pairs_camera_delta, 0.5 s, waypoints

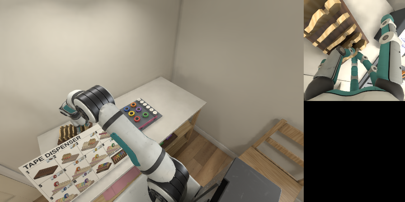R -494 173 905, -10 52 85, 95 -20 24, 4, tips 0 -10 146, 94 -30 144, 6 8 146, -6 9 146, -89 -29 145. Base. Camera 1599, 0 -74 -68

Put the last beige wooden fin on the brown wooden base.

position x=-1 y=+2 z=+0 rotation rx=-0.2 ry=-0.1 rz=+0.0 grip=+2 thumb thumb_x=+0 thumb_y=-1 thumb_z=+0 index index_x=+0 index_y=+0 index_z=+0 middle middle_x=+0 middle_y=+1 middle_z=+0 ring ring_x=+0 ring_y=+1 ring_z=+0 little little_x=+0 little_y=+0 little_z=+0 | base forward=+0 left=+0 turn_left=+0.0
